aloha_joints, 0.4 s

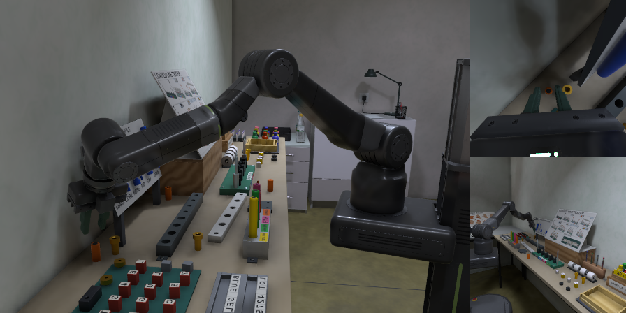R joints -52 70 37 -26 69 86, 640 493 86, 38 -19 -91, -43 -90 0, 28. Torso joints 443. Base. Camera 54 1136 437, 35 -91 -23, -93 -36 0
[-0.903, 1.221, 0.653, -0.459, 1.205, 1.504, 0.26, 0.443, 0.000, 0.000, 0.000]

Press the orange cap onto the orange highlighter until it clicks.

[-0.904, 1.243, 0.668, -0.466, 1.173, 1.521, 0.26, 0.443, 0.000, 0.000, 0.000]
